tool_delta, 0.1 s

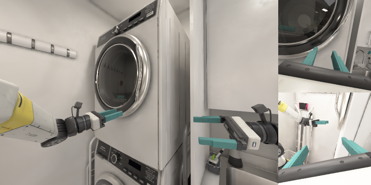R 234 137 389, -92 7 38, 33 -37 87, 110. L -117 101 533, 72 -15 67, 69 11 -72, 46. Head -4 -1. Camera 1476, 0 -1 100, 100 0 0

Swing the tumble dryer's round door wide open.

R500500500500500500500 L519521544510506514500
